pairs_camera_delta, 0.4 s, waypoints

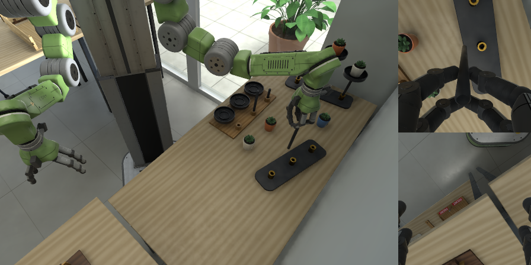R -443 120 795, 2 62 79, 97 -20 13, 126, tips 18 -74 147, 18 74 147, -18 74 147, -18 -74 147. L 350 -38 906, 2 62 79, 31 74 -59, 7, tips 18 10 147, 18 -13 147, -18 -6 145, -18 6 145. Base. Camera 930, -2 -62 -79

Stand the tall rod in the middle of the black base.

R: position x=+0 y=+0 z=+0 | L: position x=+12 y=+35 z=-23 rotation rx=+0.0 ry=-0.1 rz=+0.2 grip=-7 thumb thumb_x=+0 thumb_y=-12 thumb_z=-5 index index_x=+0 index_y=+18 index_z=-8 middle middle_x=+0 middle_y=+12 middle_z=-6 ring ring_x=+0 ring_y=-12 ring_z=-6 | base forward=+0 left=+0 turn_left=+0.0
